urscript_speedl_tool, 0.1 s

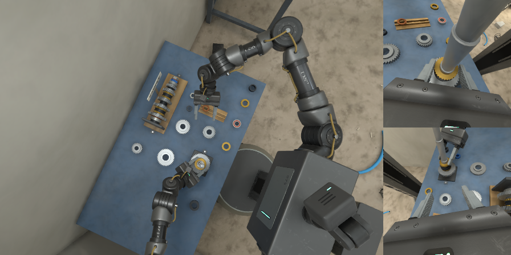R 59 1021 161, -5 64 -76, -100 0 7, 69. L 40 1120 -57, 62 64 45, 59 0 -81, 55. Camera 1231, 0 99 11, 100 0 0

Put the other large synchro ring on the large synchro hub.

speedl(in_tool([0.000, 0.000, 0.000, 0.00, 0.00, 0.00]), a=5) # right
rq_move(94) # right
speedl(in_tool([-0.006, -0.001, 0.003, 0.00, 0.00, 0.00]), a=5) # left
rq_move(158) # left
